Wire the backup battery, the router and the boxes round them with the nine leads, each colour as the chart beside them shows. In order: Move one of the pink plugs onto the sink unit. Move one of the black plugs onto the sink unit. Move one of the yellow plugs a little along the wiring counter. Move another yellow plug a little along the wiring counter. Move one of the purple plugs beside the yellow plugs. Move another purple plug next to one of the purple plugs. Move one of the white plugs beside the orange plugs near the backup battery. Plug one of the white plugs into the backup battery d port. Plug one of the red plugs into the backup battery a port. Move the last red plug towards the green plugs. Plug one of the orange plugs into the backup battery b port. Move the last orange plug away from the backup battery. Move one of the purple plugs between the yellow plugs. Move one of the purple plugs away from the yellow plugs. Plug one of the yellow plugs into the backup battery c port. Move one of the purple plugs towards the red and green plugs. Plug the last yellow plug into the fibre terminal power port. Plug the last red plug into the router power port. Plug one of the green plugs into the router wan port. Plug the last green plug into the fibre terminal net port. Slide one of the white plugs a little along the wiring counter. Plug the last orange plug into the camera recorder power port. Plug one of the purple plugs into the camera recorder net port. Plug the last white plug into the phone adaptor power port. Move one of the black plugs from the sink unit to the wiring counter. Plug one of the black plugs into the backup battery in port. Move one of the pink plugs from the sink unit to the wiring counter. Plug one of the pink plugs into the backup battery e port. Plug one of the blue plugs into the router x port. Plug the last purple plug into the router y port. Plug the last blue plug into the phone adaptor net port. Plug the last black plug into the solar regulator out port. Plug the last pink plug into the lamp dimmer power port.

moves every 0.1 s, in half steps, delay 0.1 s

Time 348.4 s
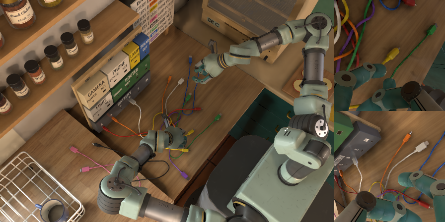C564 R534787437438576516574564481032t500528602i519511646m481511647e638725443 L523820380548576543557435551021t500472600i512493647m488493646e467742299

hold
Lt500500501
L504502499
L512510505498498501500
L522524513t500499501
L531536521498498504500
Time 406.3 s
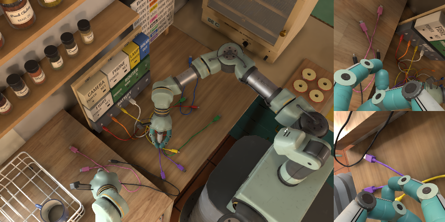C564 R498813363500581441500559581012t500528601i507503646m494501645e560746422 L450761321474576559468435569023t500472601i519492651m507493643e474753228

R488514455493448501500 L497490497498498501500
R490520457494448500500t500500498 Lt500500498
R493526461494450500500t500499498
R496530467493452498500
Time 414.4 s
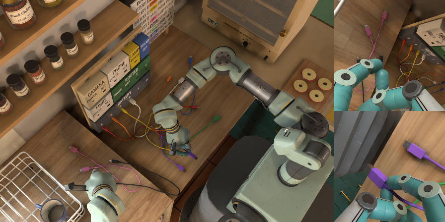C564 R530820362543585470430552549014t500529602i508500644m491501644e557739418 L449760320473577558467436569023t500472602i519492651m507493643e474753228

R550554534502470499500 Lt500500498
R535548523502480499500 Lt500501498
R523540512500488500500
R515528506500494500500
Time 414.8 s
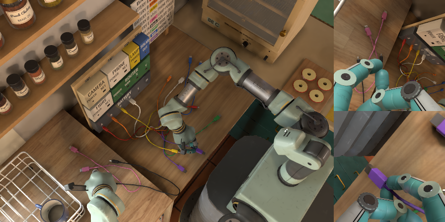C564 R536828367547585476425553539014t500529602i508500644m491501644e557743419 L449760320473577558467436569023t500472600i519492651m507493643e474753228

R508518501
R506510500 Lt500500501
hold
Lt500499502
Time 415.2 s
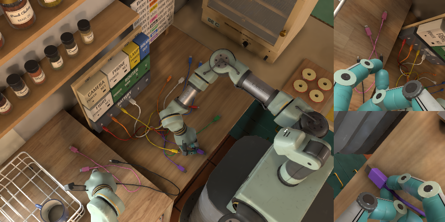C564 R537831367547585477424553538014t500529602i508500644m491501644e557745419 L449760320473577558467436569023t500472601i519492651m507493643e474753228

hold
hold
Lt500500498
Rt500499498i508505501m493504499 Lt500501498
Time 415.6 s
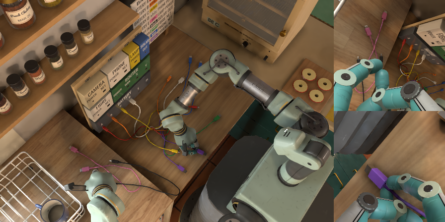C564 R537831367547585477424553538014t500529602i508500644m491501644e557745419 L449760320473577558467436569024t500471602i519492651m507493643e474753228

Ri507504500
Rt500499498
Ri507503500m494503500
Ri502501501m499500501
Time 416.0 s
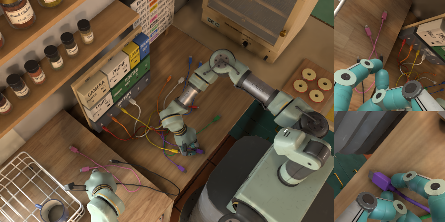C564 R537831367547585477424553538023t500528600i515504644m485505643e557745419 L449760320473577558467436569023t500472600i519492651m507493643e474753228

Rt500500501i500500501m501499501 Lt500499501
Ri497500502m503499502 Lt500499502
Rt500501502i494500502
Rt500501502i492500501
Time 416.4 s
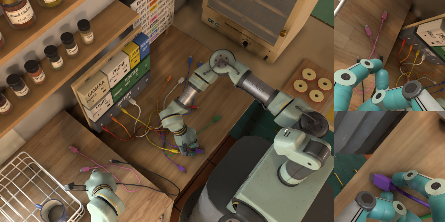C564 R537831367547585477424553538022t500528601i514504645m486504645e557745419 L449760320473577558467436569023t500472602i519492651m507493643e474753228

Ri492502501 Lt500501498
Ri494504500m502500500
Rt500500498i497505499m504501499
Rt500499498i500507499m506501499
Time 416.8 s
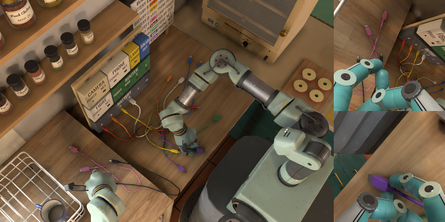C564 R537831367547585477424553538020t500529602i510503646m485504646e557745419 L449760320473577558467436569023t500472600i519492651m507493643e474753228

Ri504508499m507501497
Ri505507499m508501497 Lt500500501
Ri506506500m508500497 Lt500499501
Rt500500501i506504501 Lt500499502
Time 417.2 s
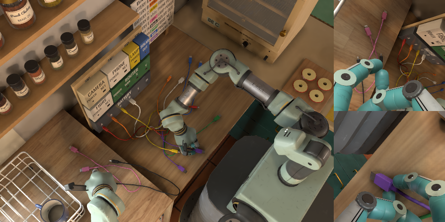C564 R537831367547585477424553538021t500528600i515507644m490506644e557745419 L449760320473577558467436569023t500472601i519492651m507493643e474753228

Ri504501503m503497498
Rt500501502i498497502m499496499
Ri494495501m495496501 Lt500500498
Rt500500499i494495501m492497502 Lt500501498
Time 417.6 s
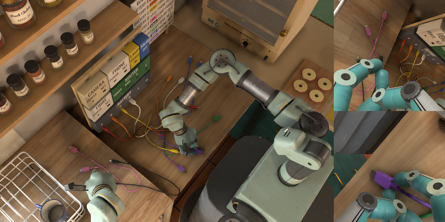C564 R537831367547585477424553538021t500528602i515504645m489502643e557745419 L449760320473577558467436569023t500472602i519492651m507493643e474753228

Rt500499497i493497500m491500503
Ri494499500m494503502
Ri497502500m501503500
Ri501505500m506504499 Lt500500501
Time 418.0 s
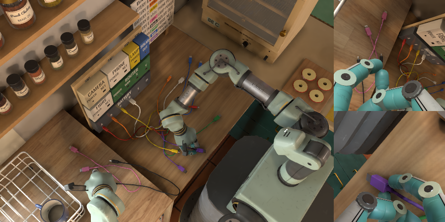C564 R537831367547585477424553538020t500527599i509502646m482502646e557745419 L449760320473577558467436569023t500472600i519492651m507493643e474753228

Rt500500501i505507500m510505498 Lt500499501
Ri506506499m513506497 Lt500499502e500492500
Rt500501502i506505499m514506496 Le504480492
Rt500501502i507504500m512504497 Le507468484
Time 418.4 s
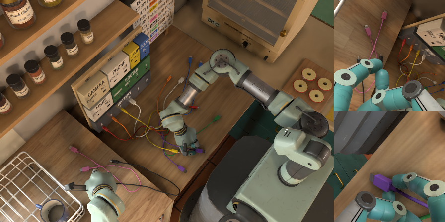C564 R537831367548585477424553538021t500528600i515506645m491507644e557745419 L449760320472577558467436569023t500472602i519492651m507493643e474752227

Ri504502501m508501498 Lt500500498e507466484
Rt500500499i499500503m501496500 Lt500501498
Rt500499498i493497501m490491502
Ri492498501m489494503
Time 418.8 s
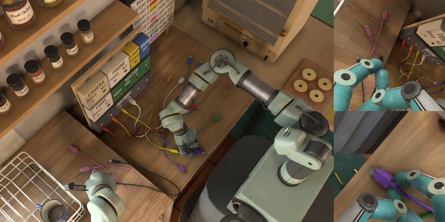C564 R537831367547585477424553538019t500528601i516505645m494505643e557745419 L449760320473577558467436569023t500472600i519492651m507493643e476747225

Ri492499500m492498501
Ri492500500m496502501
Ri496502501m499502500 L503496500t500499501
Rt500501501i500503501m501502500 Lt500499502
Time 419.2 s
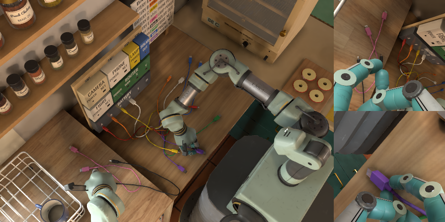C564 R537831367547585477424553538018t500527600i508503646m486504645e557745419 L449760320473577558467436569023t500472601i519492651m507493643e476747225

Rt500501502i506505501m502503500
Rt500501502i507504499m503503499
Ri507503500m503503500 Lt500500498
Rt500499498i508502499 Lt500501498
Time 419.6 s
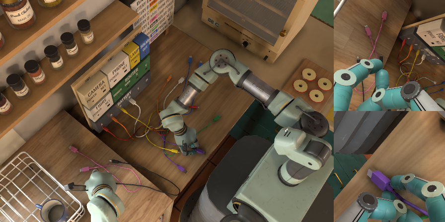C564 R537831367547585477424553538020t500528602i512505644m489506644e557745419 L449760320473577558467436569024t500472602i519492651m507493643e476747225

Ri509501501m501501501
Ri508501502m499500501
Ri503499503m497499502
Ri495498501m495499502 Lt500500501
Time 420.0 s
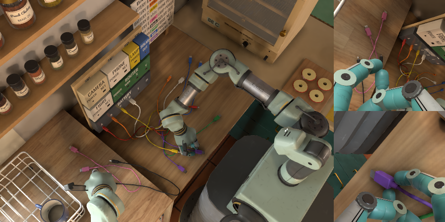C564 R537831367547585477424553538023t500527600i519505645m489505645e557745419 L449760320473577558467436569023t500472600i519492651m507493643e476747225

Rt500500501i491499501m493498502
Ri490502501m494499501 Lt500499502
Rt500501502i488503500m496501500
Rt500501502i491505500m500503499
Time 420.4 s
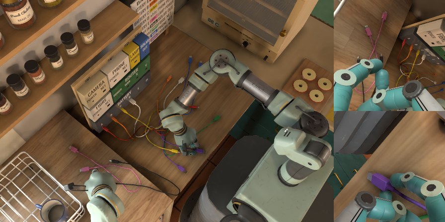C564 R537831367547585477424553538021t500528601i510503646m483503646e557745419 L449760320473577558467436569023t500472602i519492651m507493643e476747225

Ri497507500m504505498 Lt500500498
Ri504508500m509505497
Rt500500498i506506500m514505496 Lt500501498
Rt500499497i507503499m516503495
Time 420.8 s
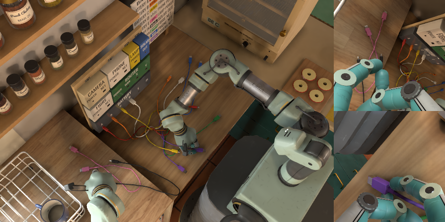C564 R537830367548585477424553538021t500528602i510506645m486507644e557745419 L449760320473577558467436569023t500472600i519492651m507493643e476747225

Rt500499498i509501500m514502497
Ri510500500m510498498 Lt500500501
Ri509498502m497494502
Rt500500501i505498503m491494503 Lt500499502
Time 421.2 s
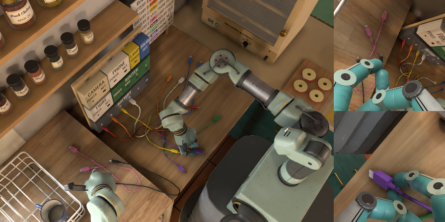C564 R537831367547585477424553538020t500527600i519505644m498507642e557745419 L448760320473577558467436569023t500472601i519492651m507493643e476747225

Ri494496501m490497503
Rt500501502i491500501
Rt500501502i489504501 Lt500500498
Ri487506499m498501500 Lt500501498
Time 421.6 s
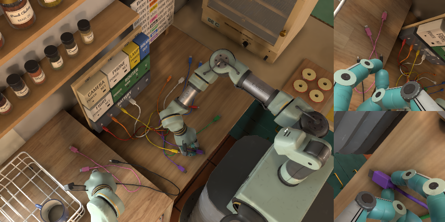C564 R537831367547585477424553538020t500528602i513502646m488504645e557745419 L449760320473577558467436569024t500471602i519492651m507493643e476747225

Rt500500498i489508499
R503498500t500499497i492509498m500501499
R504490502i498509499m502501499 L508498506500504500500
R504480502i504508499m505501497 L516498513500510500500t500500501
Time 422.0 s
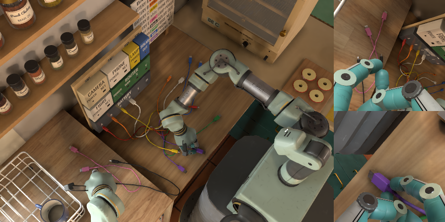C564 R537830367547585477424553538019t500528600i505508644m486505645e557745419 L449760320473577558467436569023t500472600i519492651m507493643e476747225

R504462505500504500500i509500500m506500498 L529500525500522500500
R504448505500510500500t500500501i511495501m502499500 L542504538500534500500t500499502
R503442513500522500500i505494501m499499501 L551508548500544500500
R505446519500532500500t500501502i501496501 L555512553500550500500
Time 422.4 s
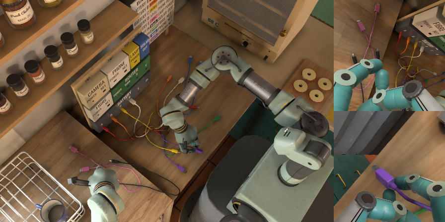C564 R537824368546585475426553541022t500528600i515507645m489505644e559740421 L454761325482577562478436573023t500472602i519492651m507493643e474748228

R508454528499542498500t500501502i498497500 L556516555500552500500t500500498
R509460532499546498500i498498500 L558520556500552500500t500501498
R508464535497550497500t500500499 L558524556500552500500
R507466536497552497500t500499498i498498500 L556526555501552502500
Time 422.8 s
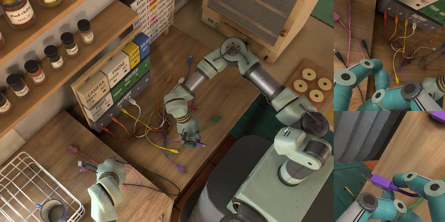C564 R538817372540584464438554557022t500528602i514505646m488505644e568738429 L463764334500577564500436577023t500472600i519492651m507493643e470751235

R507466539497552500500 L555528553501552502500
R507468539497552500500i498498499 L554532552502552499500t500500501
R508470540497552500500 L554536552502552499500
R505470540499552498500i500500499 L551538551500552500500t500499502
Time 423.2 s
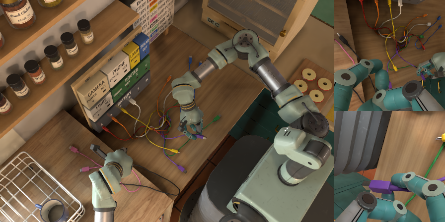C564 R538812378528584453457555572020t500528600i513504645m488505644e580737436 L472769343518577562522436574023t500472601i519492651m507493643e467754243

R505472540499552498500t500500501i500501500e567492530 L551540551500552500500
R503474541497550500500i501502500 L550540550500552500500
R505474543497552500500t500501502 L548544548500552500500t500500498
R505476543497552500500 L550546547500552500500
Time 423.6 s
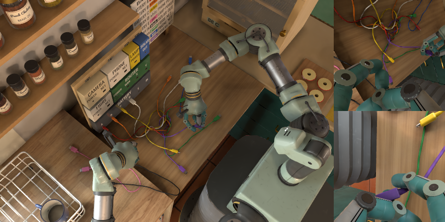C564 R538808385514583446480556580021t500528601i513505645m488505644e592736441 L480776351535577554542436564023t500472602i519492651m507493643e465758254

R505474543497552500500t500500498i500500501 L547548547500552500500t500501498
R505476543497552500500i500499500 L546550545500552500500
R502476543497550500500i499500500m500500501 L544552544500552500500
R502478543497550500500i499501500m500501501 L543554542501552502500t500500501
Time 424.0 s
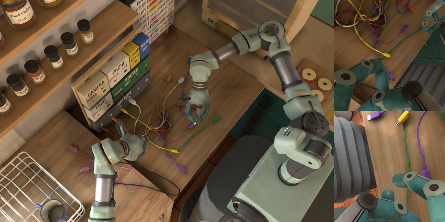C564 R538805392498582443503557582021t500528599i514505646m488505645e604736445 L487785358549577541558436550023t500472600i519492651m507493643e464761267

R502478543498550501500t500500501i498502501m500501502 L541558539501552502500
R502480543498552501500m501501501e562496508 L539560537500552500500t500499502
R502480543498552501500t500500502m501501501e563496507 L537562534500552500500
R502480543497552503500e558494504 L537564532500552500500
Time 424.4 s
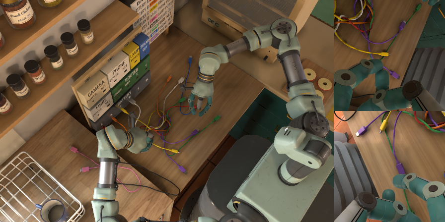C564 R537802399482581445526558577021t500528600i512507647m488506646e615735446 L493795364559577525570436531023t500472602i519492651m507493643e464763280

R502480543497552503500t500501502 L534566529502550499500t500500498
R501480541497552503500 L530570527503550500500t500501498
R501480541498552501500 L526572522501550502500
R501480541498552501500t500499498 L523572518501552502500
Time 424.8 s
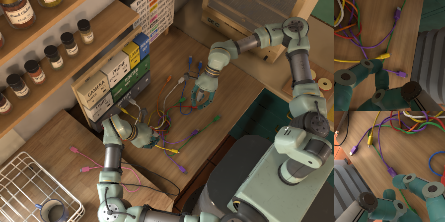C564 R536799406466580451546560566021t500529602i512507647m488507647e624734447 L498806368564576508576435510023t500472600i519492651m507493643e467765293

R501480541498552501500 L519572513500550500500
R499480543498552501500 L518570509500548500500t500500501
R499482540498552501500 L512558505500540500500
R498482541498550501500 L510542502501530502500t500499502
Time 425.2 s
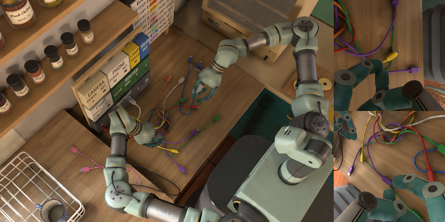C564 R536796414453580462563560549020t500528600i512507647m488507647e632733446 L501818370564576491575435489023t500472601i519492651m507493643e471766305

R499482540500550503500t500500501 L504522499
R498480541500552503500 L503510497501508502500
R499480540500552503500t500501502e519486495 Lt500500498
R498480538500552503500e513480494 Lt500501498
